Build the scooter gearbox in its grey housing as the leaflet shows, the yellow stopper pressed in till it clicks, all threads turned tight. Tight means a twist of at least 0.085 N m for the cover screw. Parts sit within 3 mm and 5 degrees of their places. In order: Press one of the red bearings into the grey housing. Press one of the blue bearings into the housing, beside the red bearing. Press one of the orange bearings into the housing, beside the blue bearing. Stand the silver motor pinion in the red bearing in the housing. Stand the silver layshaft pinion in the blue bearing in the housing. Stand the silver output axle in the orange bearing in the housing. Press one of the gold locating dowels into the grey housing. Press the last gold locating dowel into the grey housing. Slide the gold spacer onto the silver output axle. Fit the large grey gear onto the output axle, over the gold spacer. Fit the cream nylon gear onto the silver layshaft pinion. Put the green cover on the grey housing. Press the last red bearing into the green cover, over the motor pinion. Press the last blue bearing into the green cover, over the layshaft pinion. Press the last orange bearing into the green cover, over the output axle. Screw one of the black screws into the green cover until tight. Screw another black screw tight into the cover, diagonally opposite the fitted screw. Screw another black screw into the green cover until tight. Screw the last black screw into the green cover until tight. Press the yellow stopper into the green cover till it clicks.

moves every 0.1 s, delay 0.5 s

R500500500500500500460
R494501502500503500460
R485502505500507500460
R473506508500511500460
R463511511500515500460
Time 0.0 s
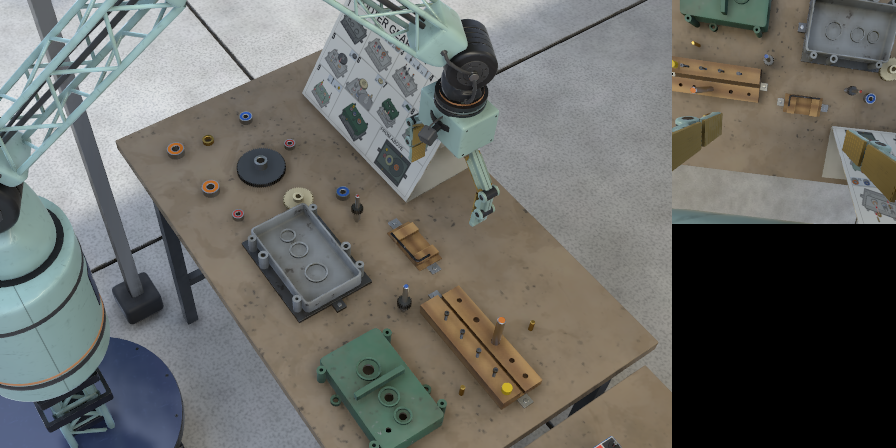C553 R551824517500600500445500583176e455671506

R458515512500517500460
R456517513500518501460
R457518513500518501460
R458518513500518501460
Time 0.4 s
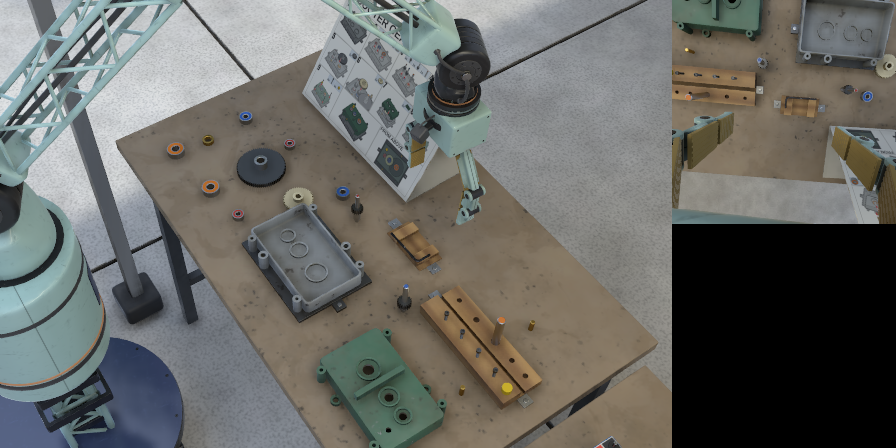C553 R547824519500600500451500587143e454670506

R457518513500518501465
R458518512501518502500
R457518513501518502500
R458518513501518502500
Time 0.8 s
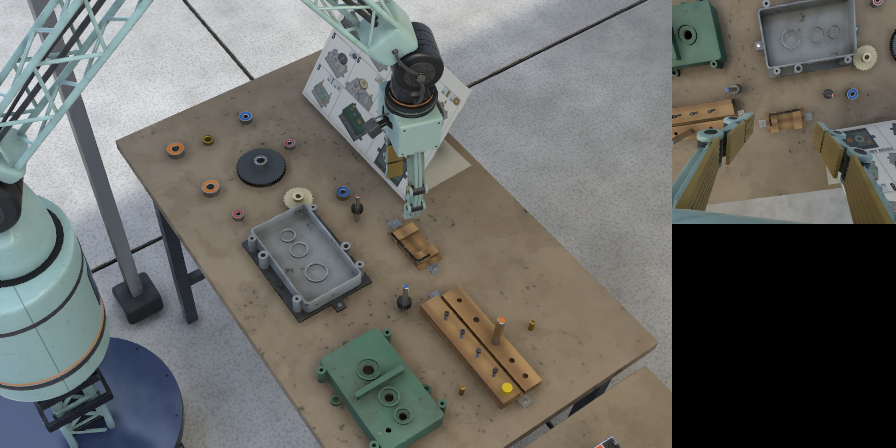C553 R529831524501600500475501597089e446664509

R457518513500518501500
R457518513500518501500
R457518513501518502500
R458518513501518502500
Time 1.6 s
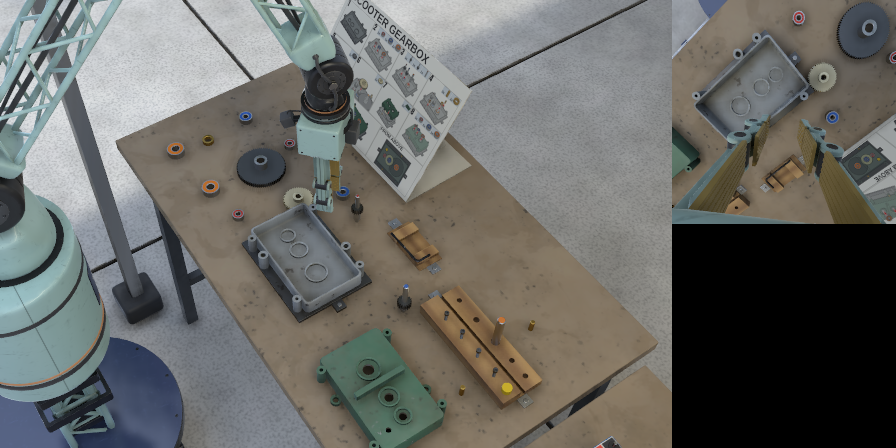C553 R492847535502600499529500596046e438659519

R457518512501518502500
R457519512501518502500
R460519512500517502500
R464518511500515501500
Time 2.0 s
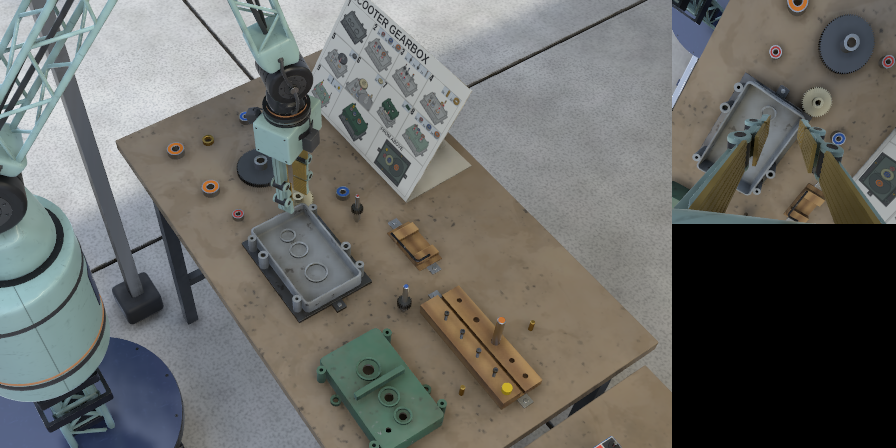C553 R474855540502600499553500585046e436659526

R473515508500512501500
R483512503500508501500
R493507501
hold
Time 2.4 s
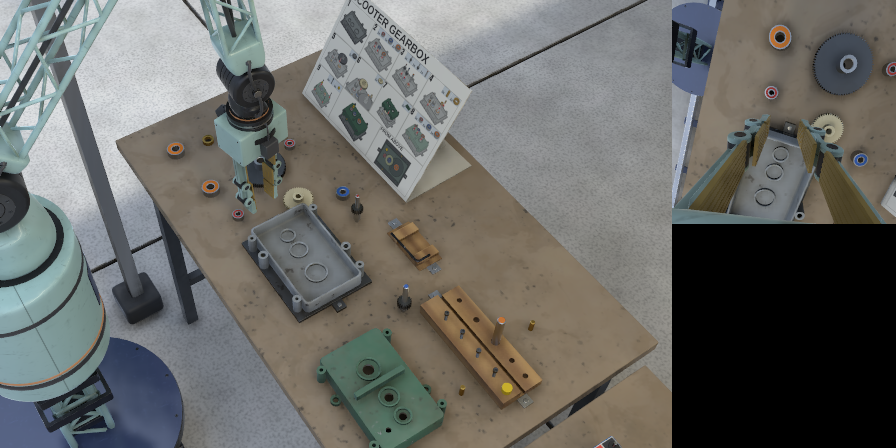C553 R458862545501600500572499570046e436662535

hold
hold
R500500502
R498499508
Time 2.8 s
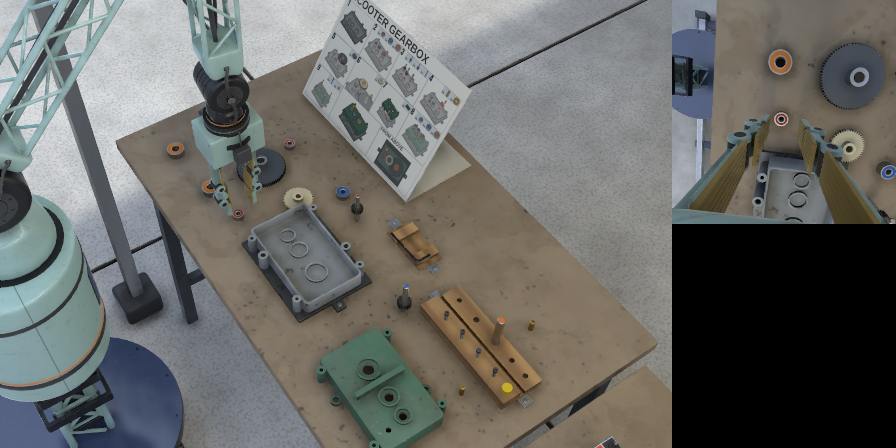C553 R445869548501600500583499555046e438667544

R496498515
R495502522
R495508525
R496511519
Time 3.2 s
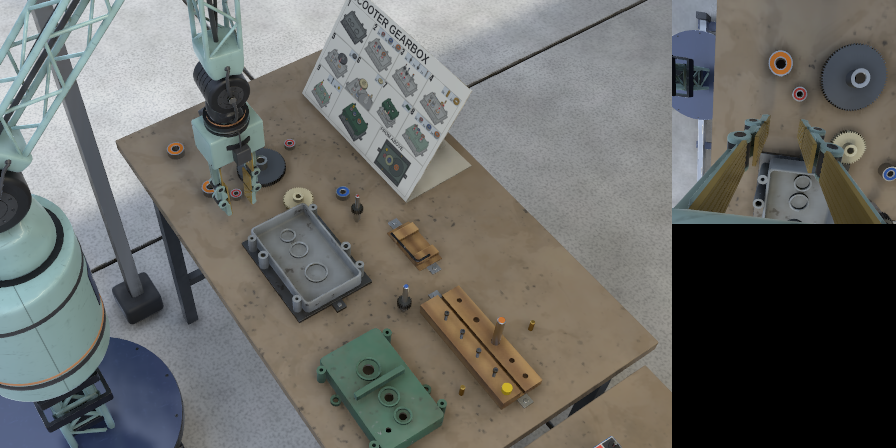C553 R445869548500600500583500555046e438667545

R498508510
R500504503
hold
hold
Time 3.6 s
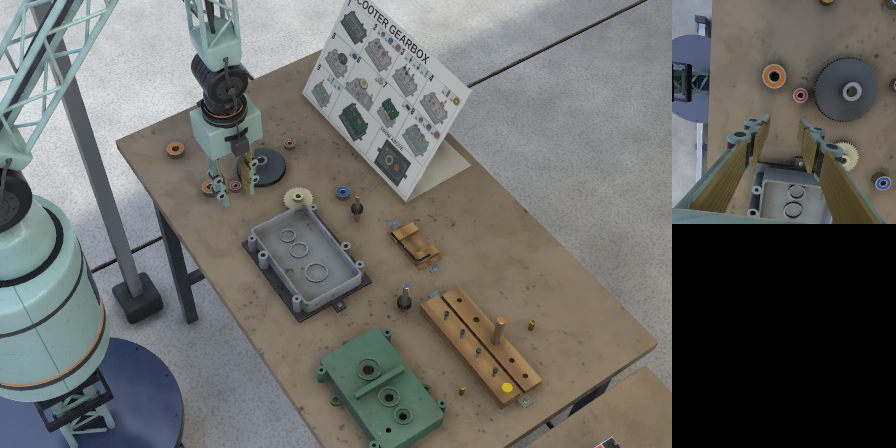C553 R444870556500600500583500555046e436667549

hold
R500497502500491500500
R500494504500480500500
R499494505500472500500
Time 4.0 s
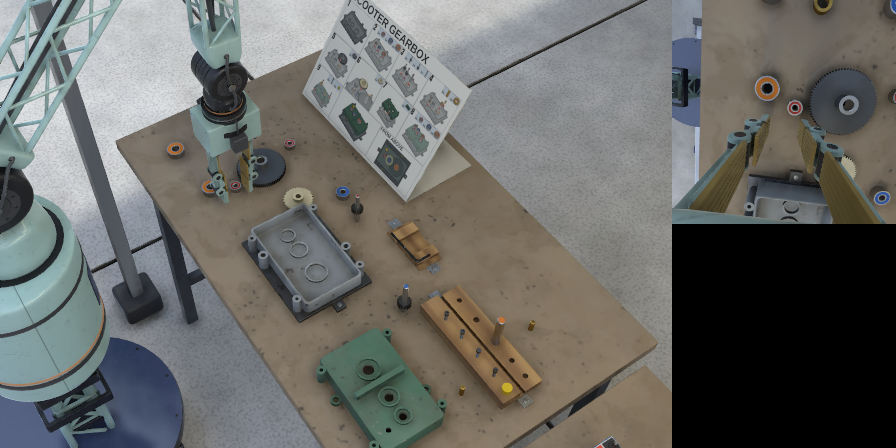C553 R443873560500600500583500555046e436671555

R499497506500467500500
R499499507500465500500
R499500506500466500500
R499500506500467500500
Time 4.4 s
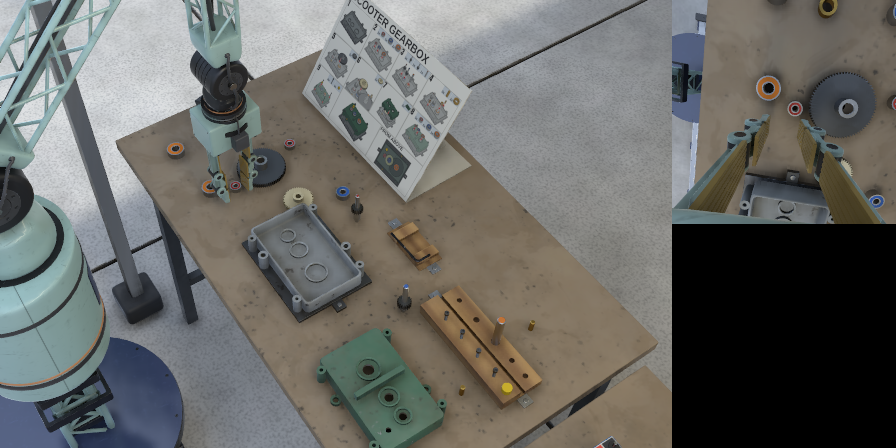C553 R443873560500600500580500559046e436670555

R499500506500468500500
R499500506500468500500
R499501506500469500500
R499502506500468500500
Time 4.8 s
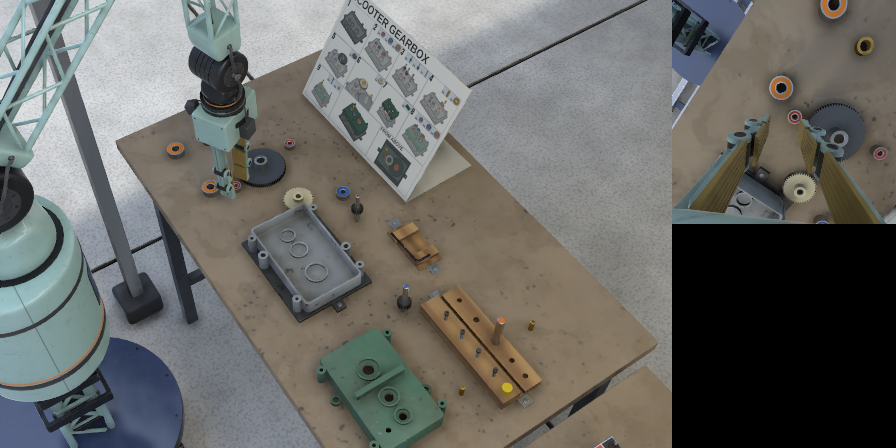C553 R442871563500600500539500592046e433669556

R499502507500468501500
R500503505500473501500
R500504504500481501500
R500504502501489501500
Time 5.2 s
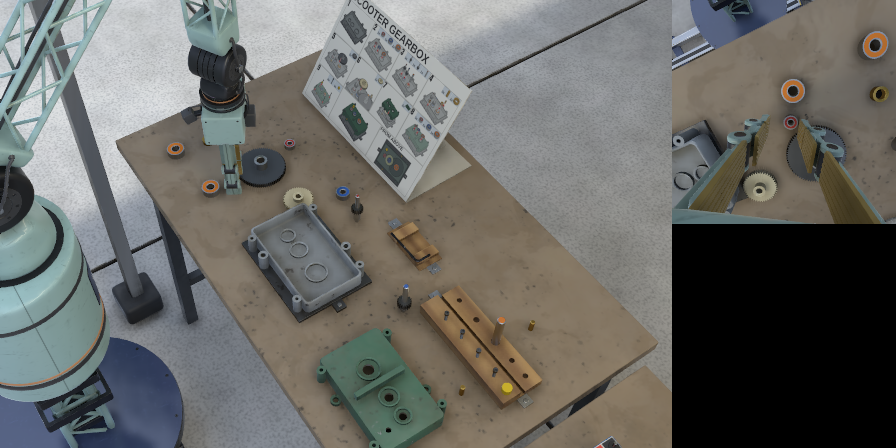C553 R442871565500600500491500600046e432669558

hold
hold
hold
hold
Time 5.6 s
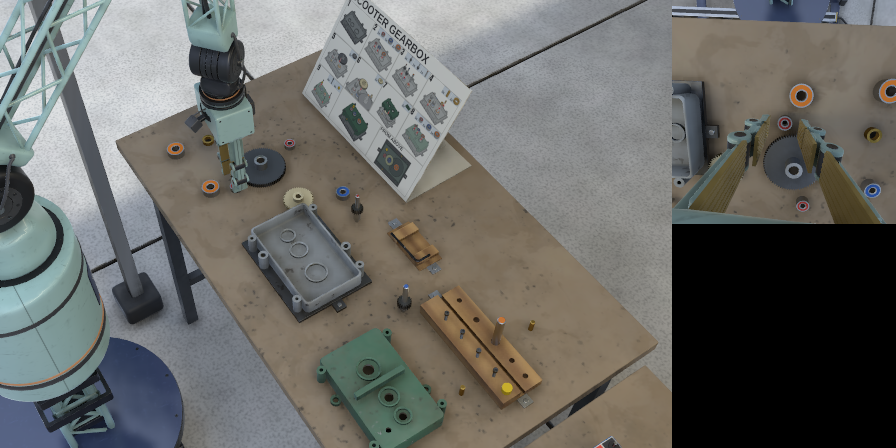C553 R442872568500600499450501587046e431670561

R499503500
R499505501
R500506500501500500500
R501506499
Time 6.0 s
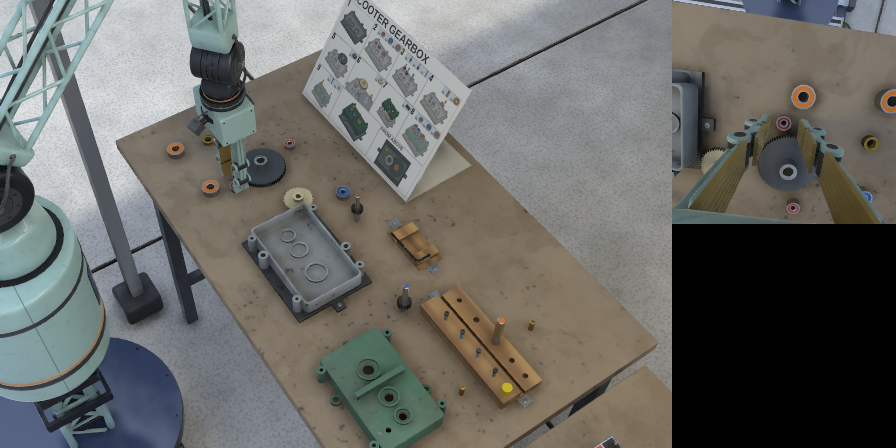C553 R441873568500600500445500583046e432671561

R501507499500500499500
R500509500
R500508500
R500505500
hold
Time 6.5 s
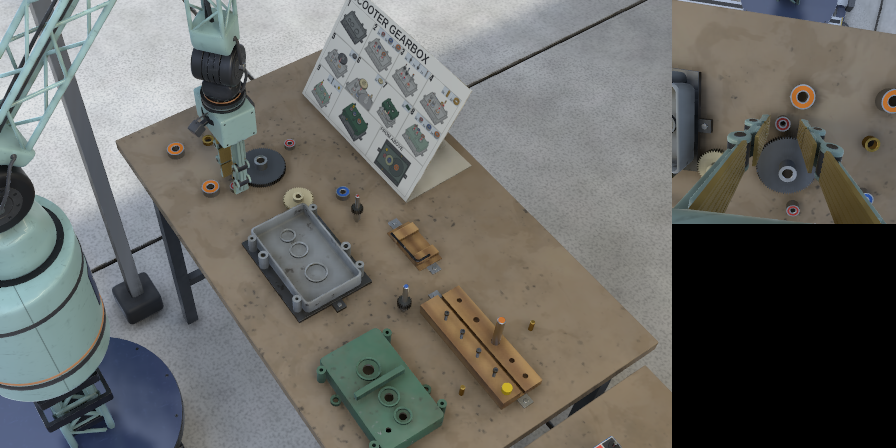C553 R441875568500600500445499583046e434673562

R500500500
hold
R500500500500500499460
R500500500500500500460
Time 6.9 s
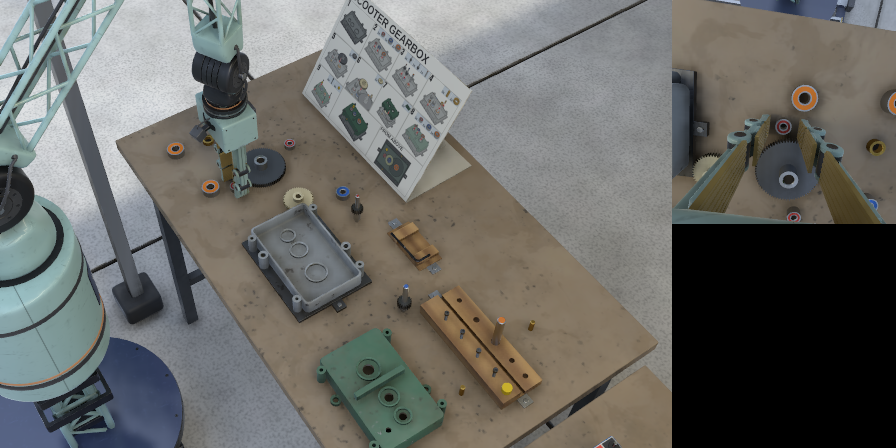C553 R442878568499600501445499583046e437676563

R500500500500500500460
hold
R500500500500500500463
hold
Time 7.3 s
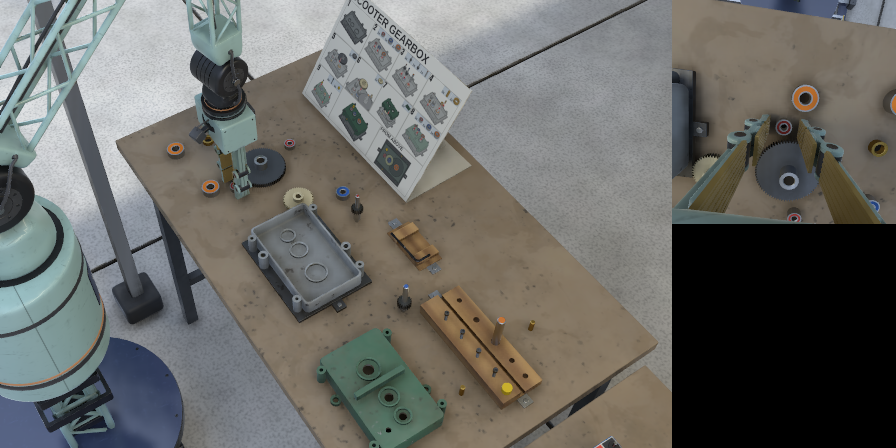C553 R441878568500600501445499584046e437676564

hold
hold
hold
hold
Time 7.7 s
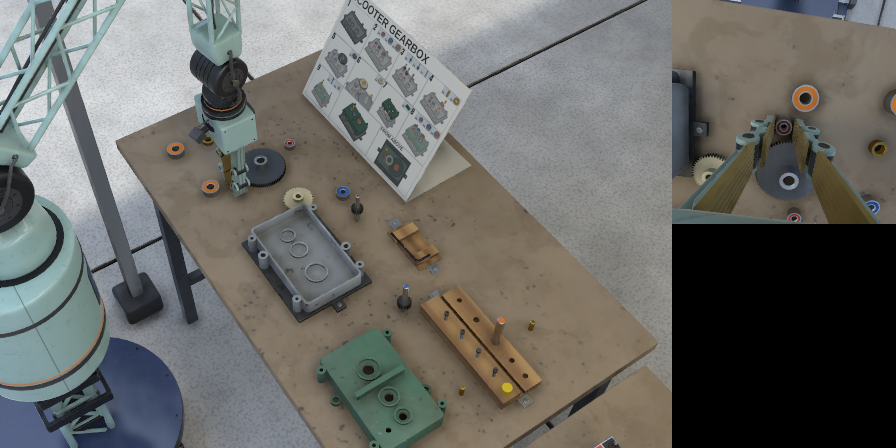C553 R441878568500600501445500583026e437676564

R500488500
R502476498500503500500
R509468488500514500500
R518471479500525500500
R523479472500533501500
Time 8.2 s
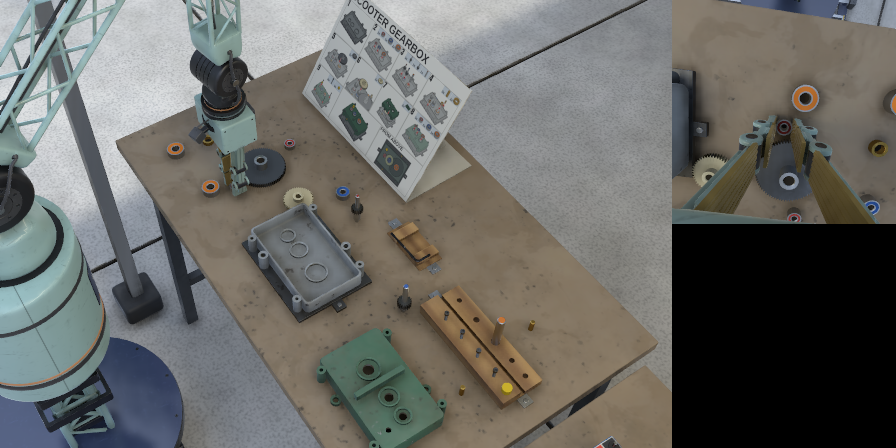C553 R441878568500600501445500583025e437676564

R525488471500536500500
R526495470499537500500
R525497469499536500500
R525497469499536500500
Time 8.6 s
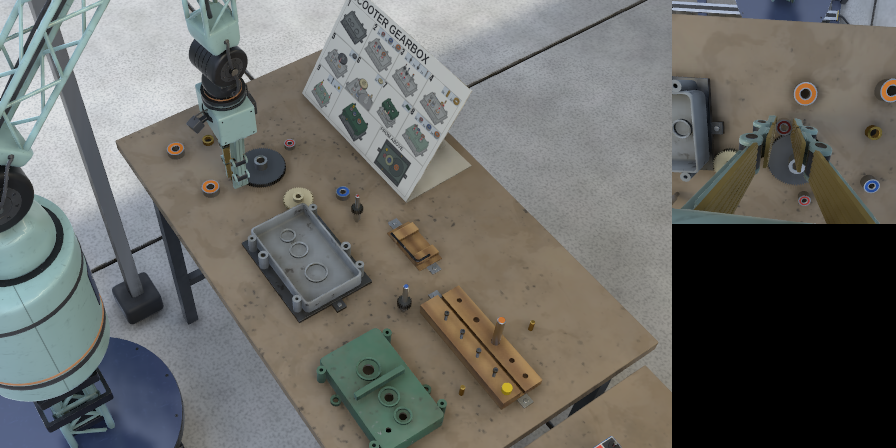C553 R444868565501600501457500590025e431668558

R526498469499536499500
R526500470498537499500
R525503470498536499500
R524510472499533500500
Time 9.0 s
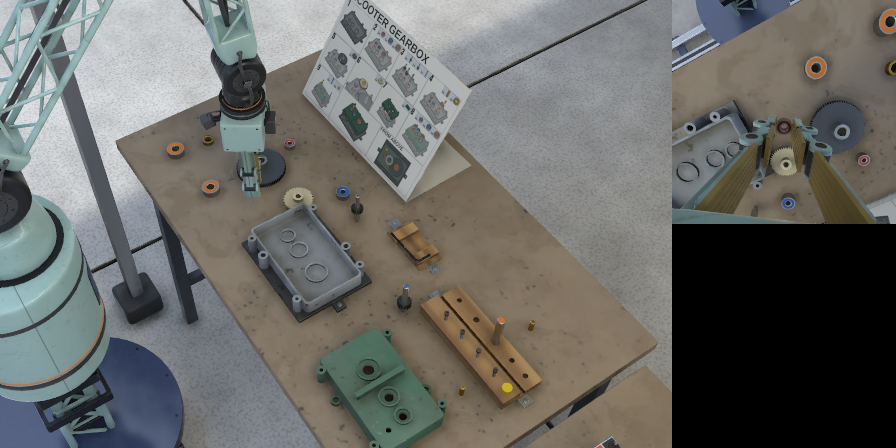C553 R454863553500600501508499600025e434663543

R520516475499529499500
R513518484499519499500
R506514493499508499500
R502508498
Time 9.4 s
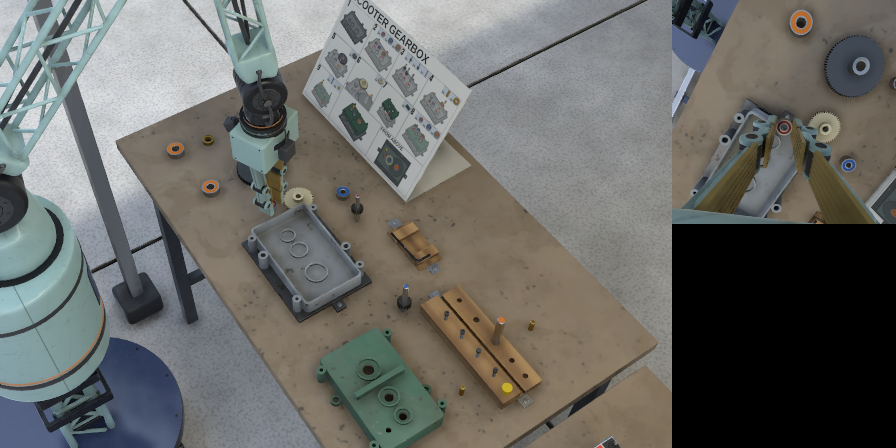C553 R464863542500600501553499585025e439663531

R500503500499500499500
hold
hold
R499504500
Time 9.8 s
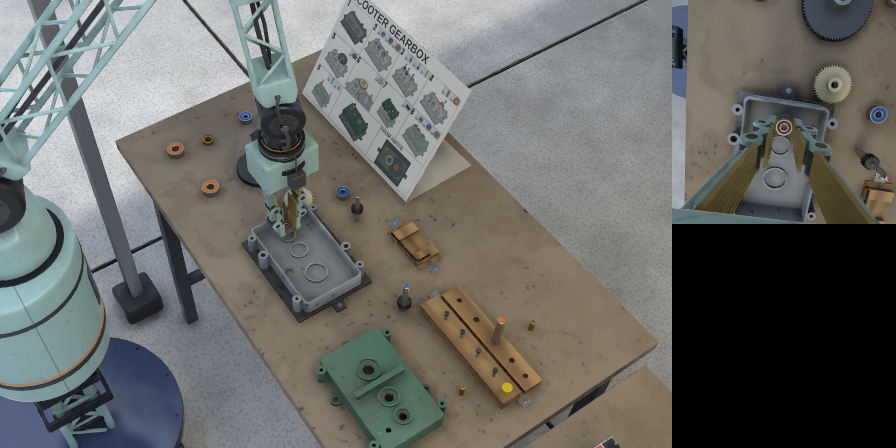C553 R472869532500600501583500555025e449668524

R499508500
R500510500
R500508500
hold
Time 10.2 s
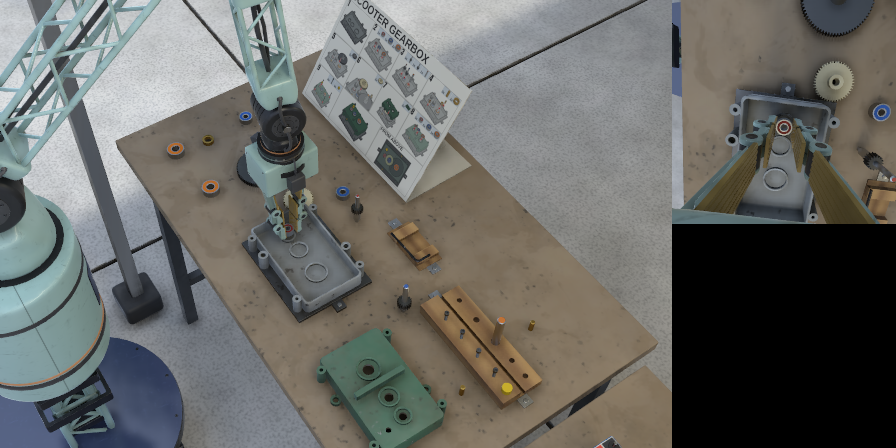C553 R473870532501600500584499555025e450670525

R500501500500500500511
R500501500
hold
hold
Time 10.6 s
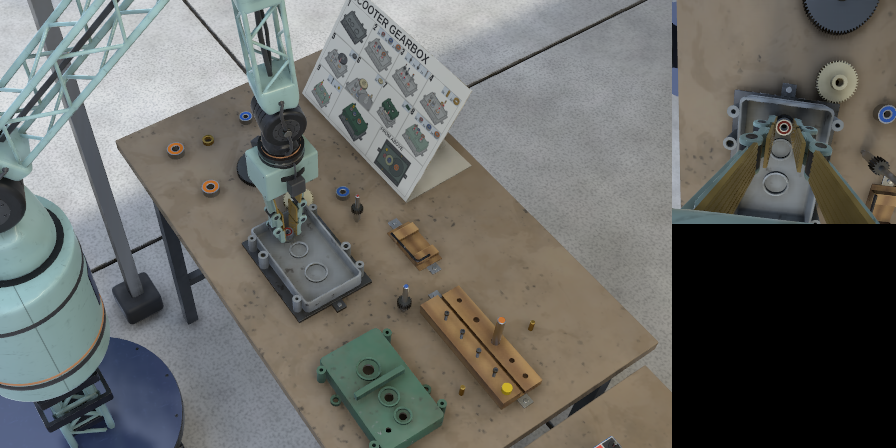C553 R472874531500600500584500555025e453672526

hold
hold
R500499500
R500495500
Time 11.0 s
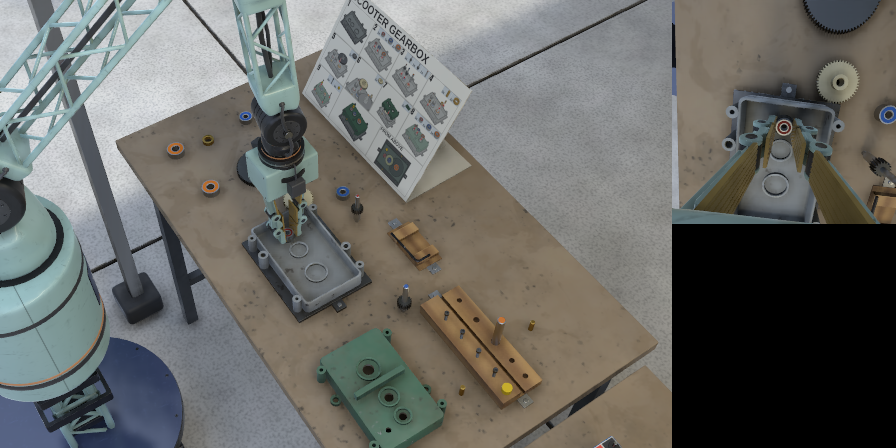C553 R472874532500600500584500555030e453673526

R500492500
R500491500
R500493500
R500496500
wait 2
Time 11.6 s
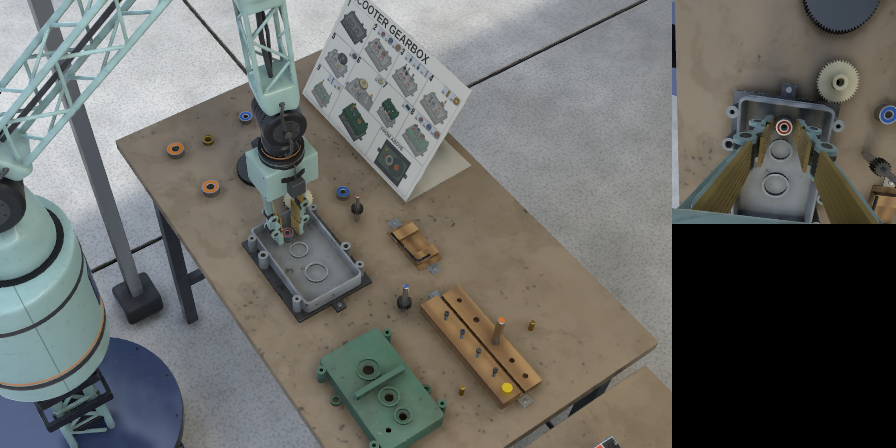C553 R472874531500600500584500555036e453673526

R500500500500500500478
hold
hold
hold
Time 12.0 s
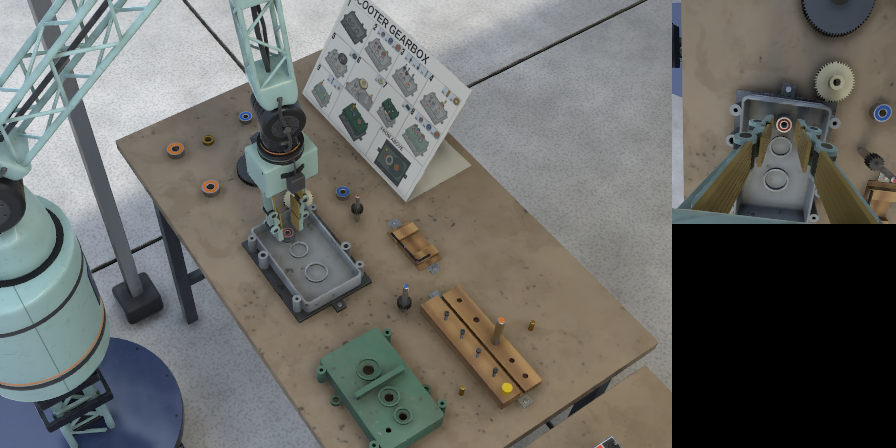C553 R472870531501600500584500555036e450670525

hold
hold
R500501500
R500504500
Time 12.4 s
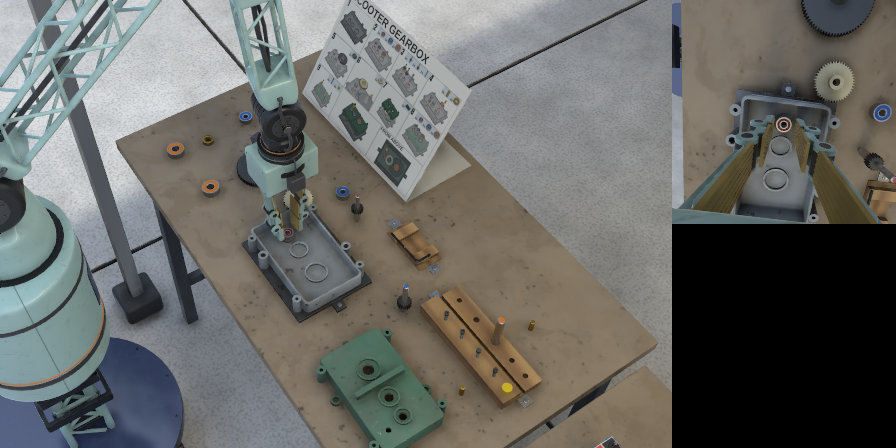C553 R472870532501600500584500555027e450670525

R500508500
R499511500
R499511500
R499511500
R499514500
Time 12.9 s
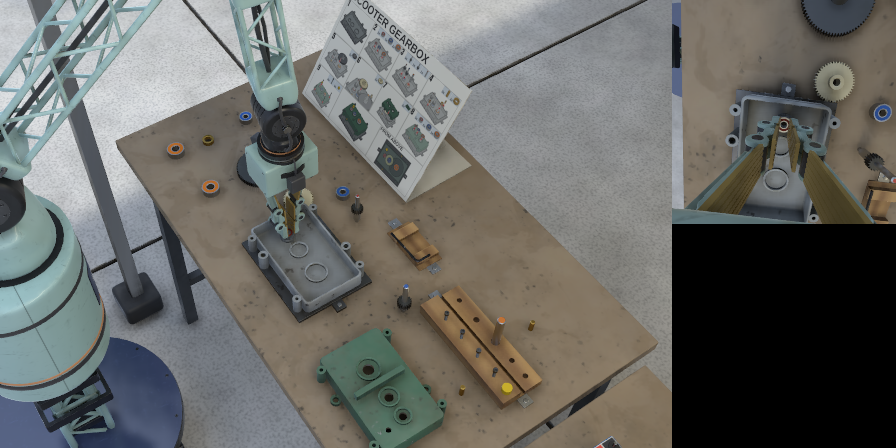C553 R472871532501600500584500555014e450670525

hold
hold
R499503500
R499490500
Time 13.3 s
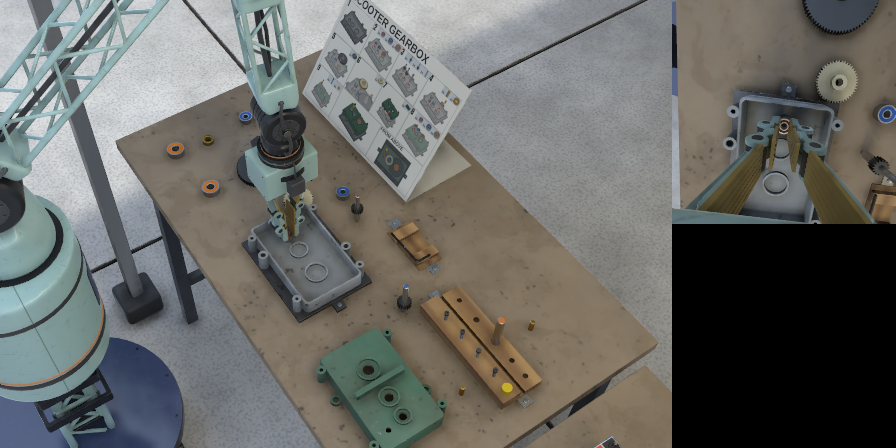C553 R472873531501600500584499555014e453673526

R501470502
R507456507500500500538
R519467520
R530488532
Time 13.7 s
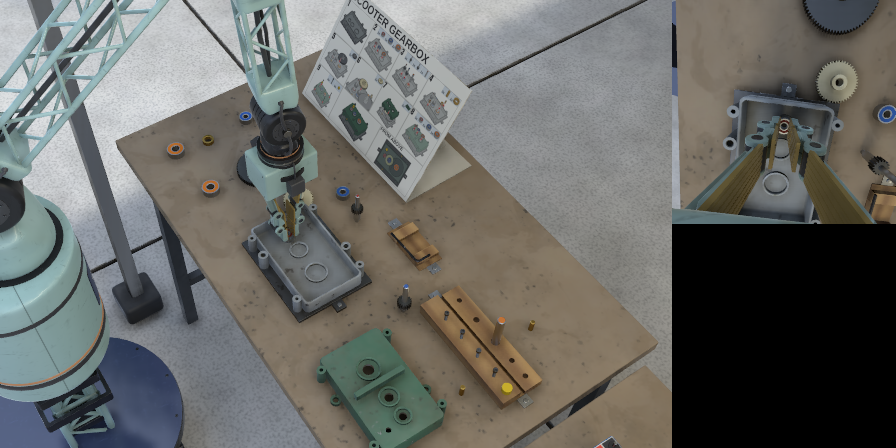C553 R472873531501600500584499555014e453673526

R536504539
R536510539
R537515539
R536517538
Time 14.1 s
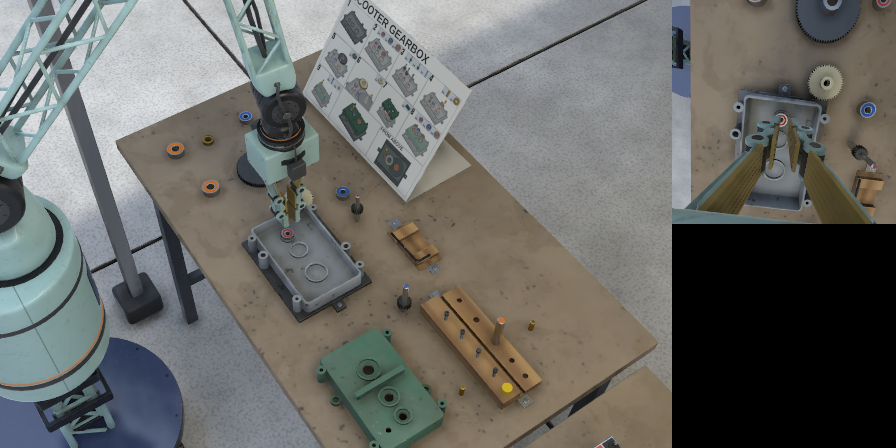C553 R474860534501600500584499555015e443664524

R531518533
R526519527
R516517517
R508513509
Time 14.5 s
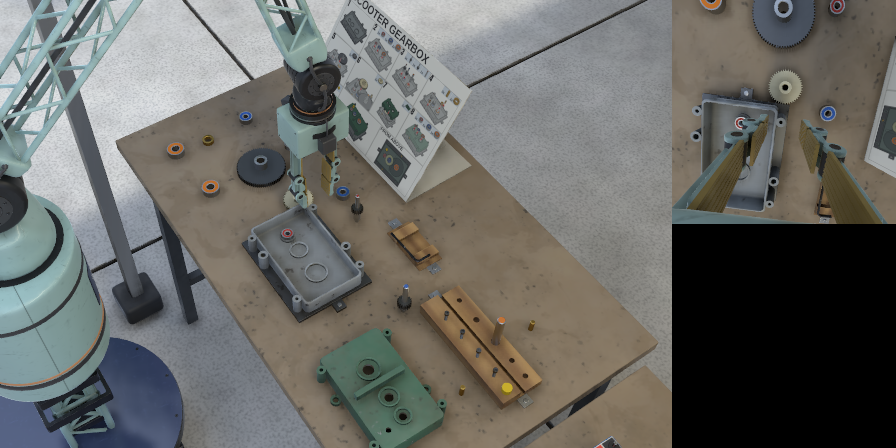C553 R489862549499600498584501555052e445668532

R502507503
hold
hold
hold
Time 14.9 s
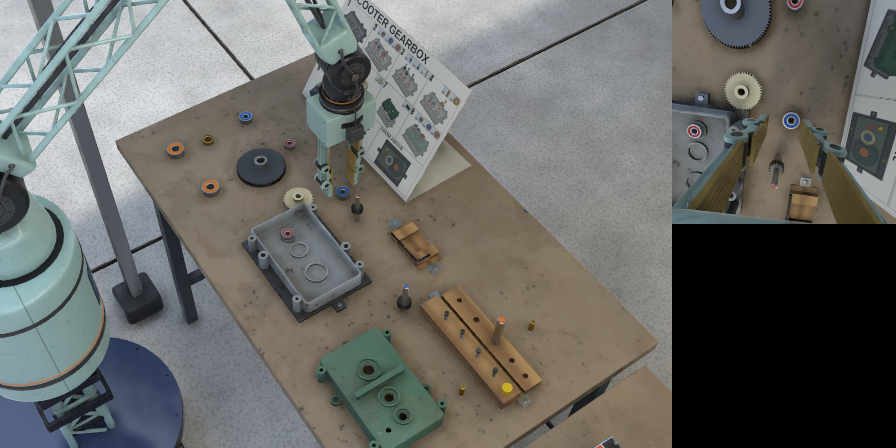C553 R501870562499600498584502555052e453679541

R501506500
R501511499
R500514499
R499511500
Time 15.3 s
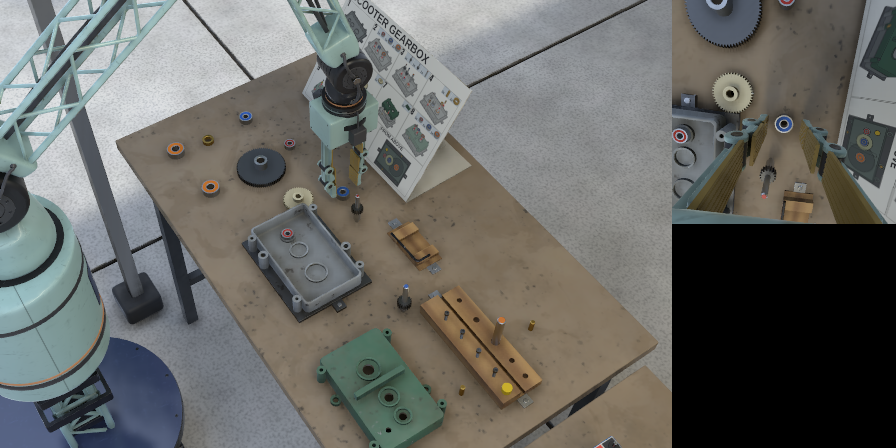C553 R502872564500600499584500555052e455682543

R500508500
R501505500
R500502500
hold
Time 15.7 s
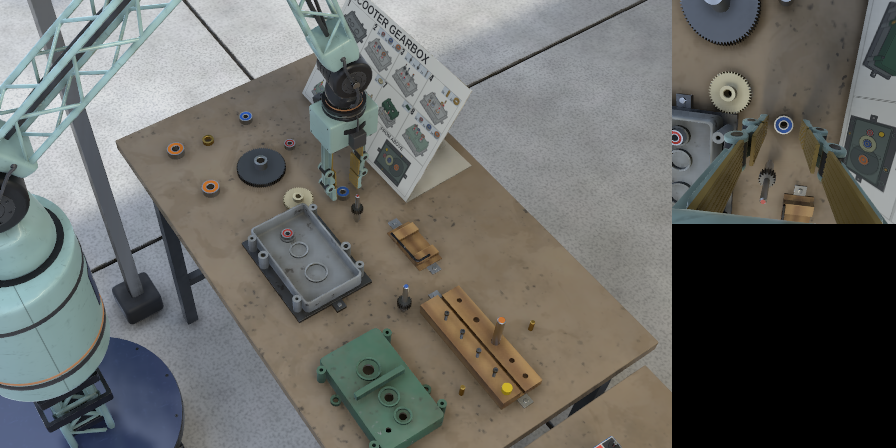C553 R502875563500600499584500555052e457683543

R500500500500500500460
R500500500500500500460
R500500500500500500460
R500500500500500500460
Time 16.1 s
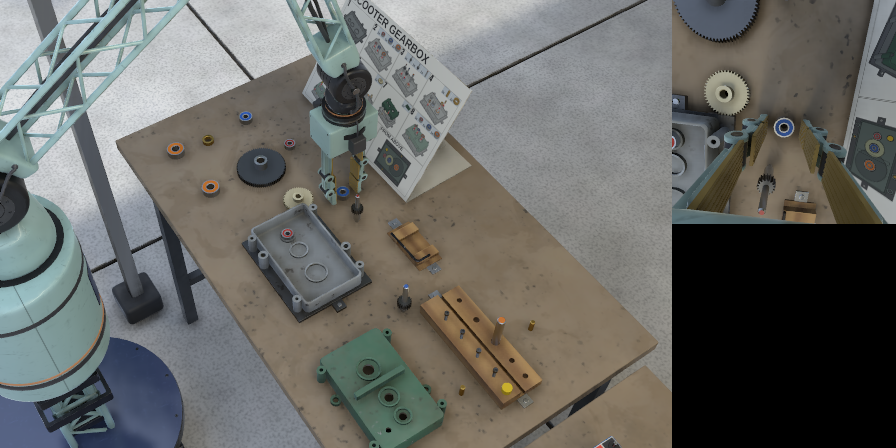C553 R502878563500600500584500555052e459686544

R500500500500500500490
R500500500500500500490
R500500500500500500490
hold
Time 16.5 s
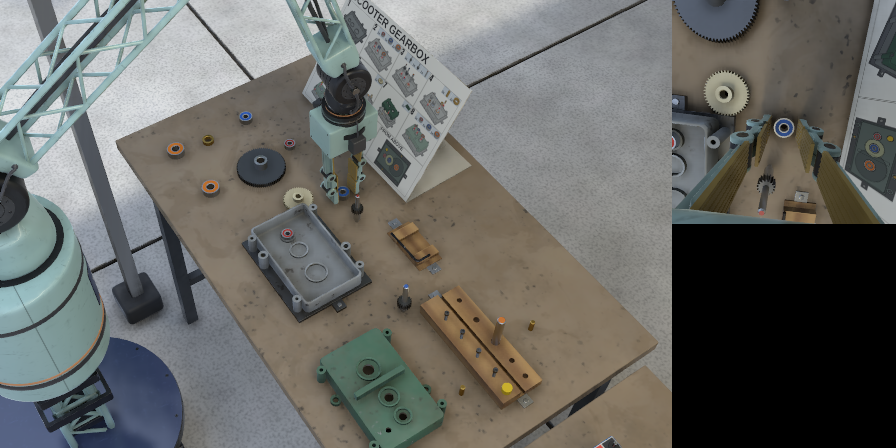C553 R502878563500600500584500555035e459686544

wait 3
R500490499
R498479497
R493469488
R488467478
R481475467
R477487460
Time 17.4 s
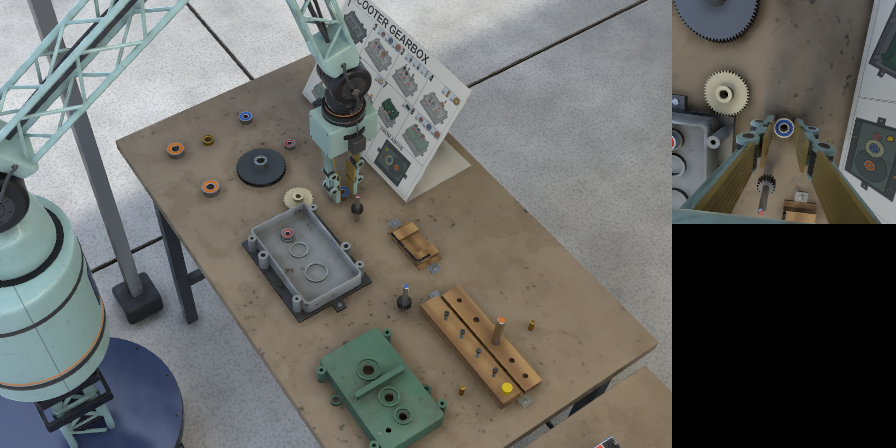C553 R502878563500600500584500555031e459686544

R475498456
R474501455
R474503456499500502500
R475505458499500502500
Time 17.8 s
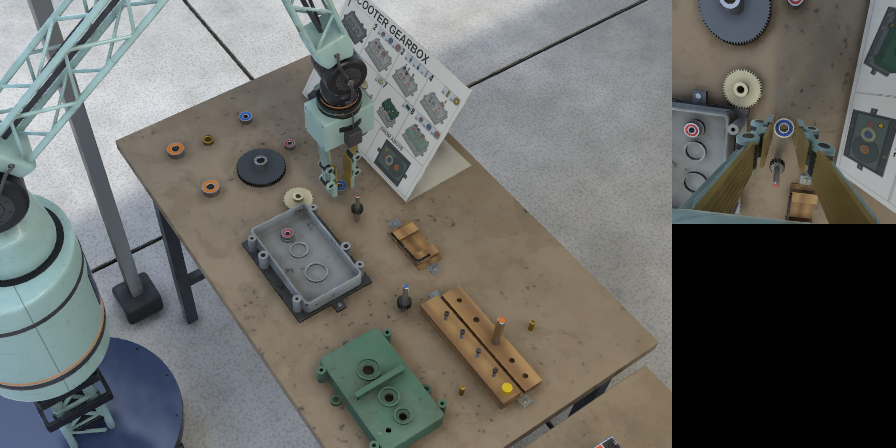C553 R499867559501600500584499555031e452676539

R478508463
R483511469
R489512481
R494511491
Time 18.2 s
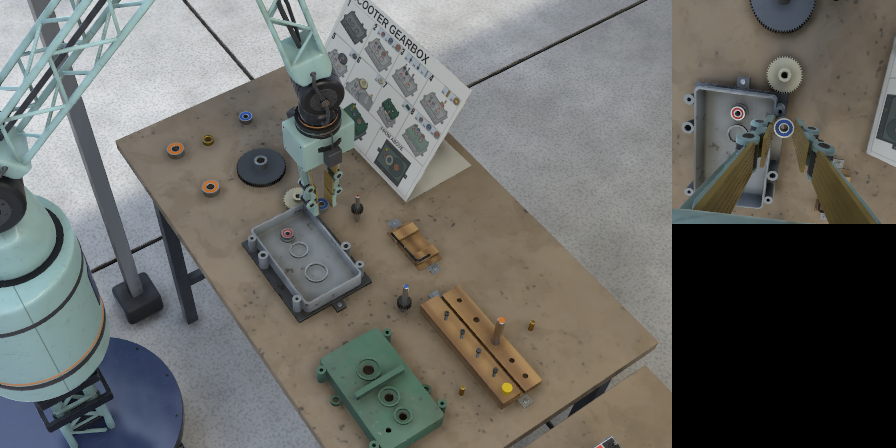C553 R490864543501600501584498555031e449669527

hold
hold
R500500500
hold
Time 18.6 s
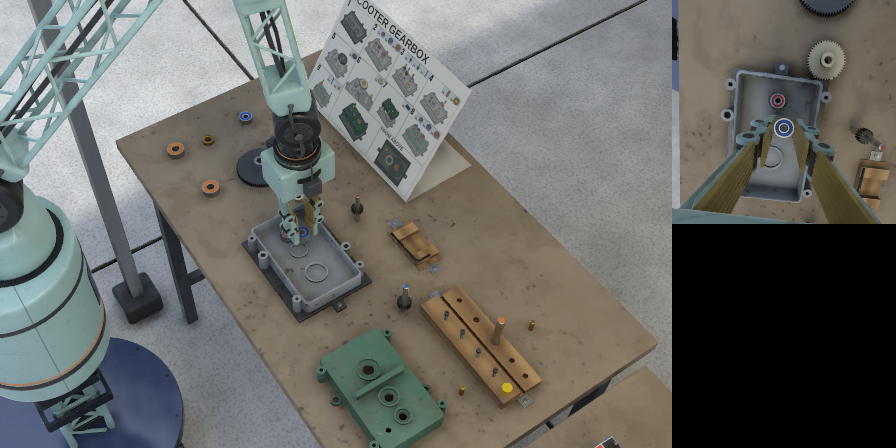C553 R480867524501600501584498555031e451668517

hold
hold
R501504500
R500509500
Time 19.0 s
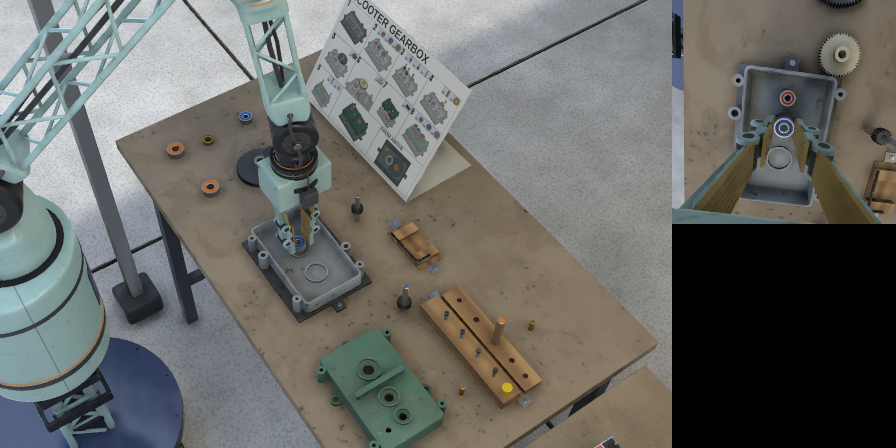C553 R478870522500600500584500555031e453670516

R500510500
R500508500
hold
R500502500500500500511
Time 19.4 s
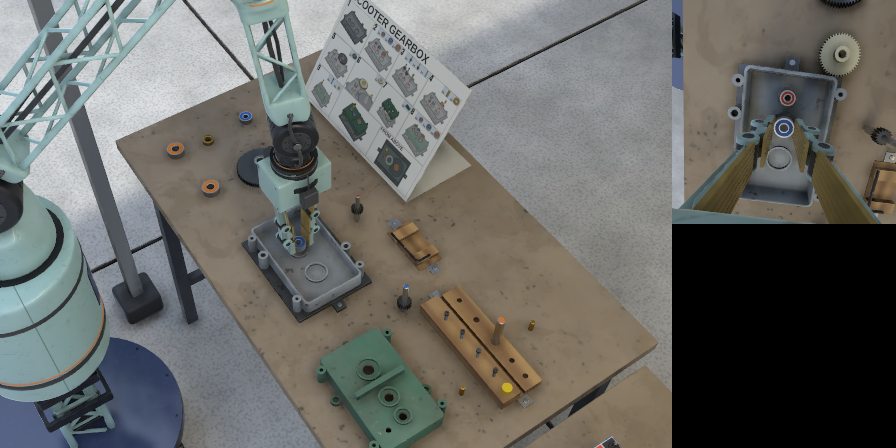C553 R479870522500600500584500555031e453671516

R500501500
hold
hold
hold
